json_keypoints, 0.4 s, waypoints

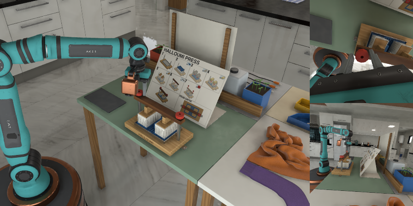R 647 -101 178, 0 0 -100, 77 -64 0, 46. Camera 242 -1136 913, 35 73 -59, 90 -43 0
{"arm": {"points": [646.5, -100.6, 298.3, 621.2, -79.5, 178.2, 672.2, -121.9, 178.4]}}

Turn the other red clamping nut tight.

{"arm": {"points": [646.9, -101.6, 297.9, 614.0, -106.4, 177.9, 679.7, -96.5, 177.9]}}
